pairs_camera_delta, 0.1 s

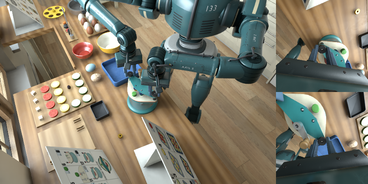R -37 -88 960, 3 60 80, -97 20 -11, 27. L 73 4 888, 3 59 80, -99 -12 12, 26. Base. Camera 869, -3 -60 -80

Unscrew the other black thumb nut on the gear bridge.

R: position x=+1 y=-1 z=+0 rotation rx=+0.7 ry=+14.0 rz=+18.9 grip=+15 | L: rotation rx=+0.7 ry=+14.0 rz=+18.9 grip=+15
